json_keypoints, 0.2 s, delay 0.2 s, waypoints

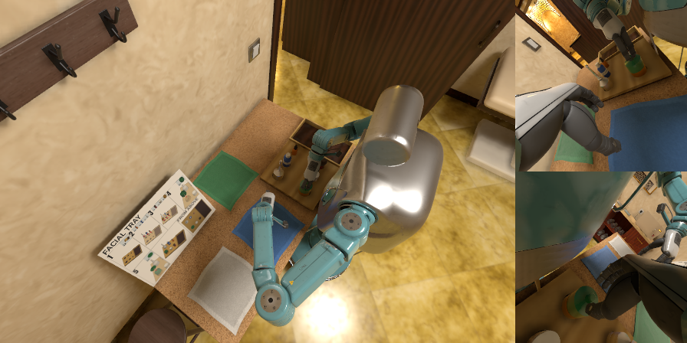R 230 -16 132, 0 0 -100, -4 100 0, 43, tips 15 18 124, 21 76 126, 4 76 125. L 330 200 163, 0 0 -100, -35 94 0, 70, tips 15 -4 125, 21 -89 126, 4 -90 125. Base. Camera 198 559 1223, 21 -41 -89, -88 -48 1
{"right": {"points": [229.7, -15.9, 251.8, 230.7, -47.5, 131.8, 228.4, 15.5, 131.8], "thumb": [14.7, 17.7, 124.5], "index": [21.3, 75.9, 125.7], "middle": [3.7, 75.7, 125.0]}, "left": {"points": [328.9, 199.8, 282.9, 313.9, 242.2, 162.8, 345.2, 157.4, 163.0], "thumb": [15.0, -4.3, 124.5], "index": [21.2, -89.5, 125.6], "middle": [4.3, -89.8, 125.4]}, "base": [0.0, 0.0, 0.000]}

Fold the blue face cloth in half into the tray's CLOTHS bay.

{"right": {"points": [229.5, -16.0, 267.3, 230.4, -48.4, 147.3, 228.1, 16.0, 147.2], "thumb": [14.8, 17.3, 124.5], "index": [21.5, 76.0, 125.7], "middle": [3.7, 76.8, 125.0]}, "left": {"points": [329.7, 199.9, 282.6, 313.9, 242.1, 162.6, 345.8, 157.6, 162.7], "thumb": [15.1, -4.6, 124.5], "index": [21.1, -89.8, 125.6], "middle": [4.3, -89.3, 125.4]}}
